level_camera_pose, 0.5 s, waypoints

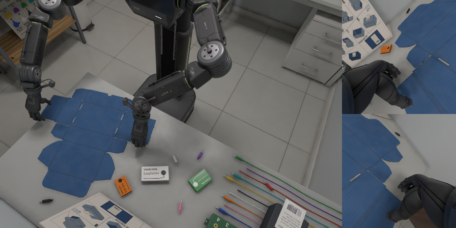R -534 895 525, 6 98 21, -26 21 -94, 61, tips 13 4 104, 17 78 105, 3 76 105, -10 77 102, -23 78 91. L -109 895 413, 6 98 21, 25 -21 94, 62, tips 13 -2 105, 18 -77 105, 3 -76 105, -10 -77 102, -23 -77 91. Base. Camera 1740, 3 86 50, 100 -3 0
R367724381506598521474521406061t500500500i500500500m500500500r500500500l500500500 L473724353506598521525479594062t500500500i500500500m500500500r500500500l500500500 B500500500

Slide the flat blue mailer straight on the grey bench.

R366724381506598520475521405061t500498500i500499500 L473724353505598520525479594063i499500500r500499500l499498500
